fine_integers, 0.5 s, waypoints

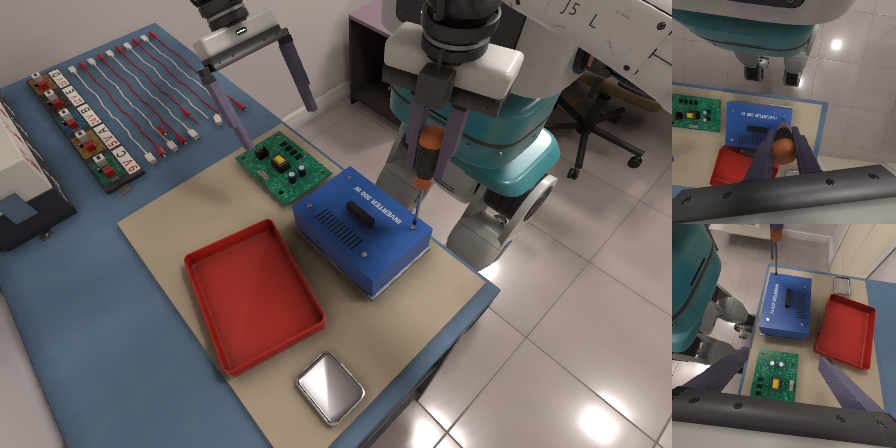R 352 -169 172, 0 50 -87, 100 0 -1, 128. L 297 105 235, 0 -1 -100, -28 96 -1, 29. Base. Camera 615 302 614, -35 -45 -82, -74 67 -5
35239,-16921,17203,-19302,-19265,-5064,12800,29686,10466,23452,4386,-31081,136,2882,0,0,0

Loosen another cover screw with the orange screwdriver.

35246,-16925,17180,-19299,-19267,-5068,12800,29674,10460,23328,-8047,-30292,115,9,-22,-2,-3
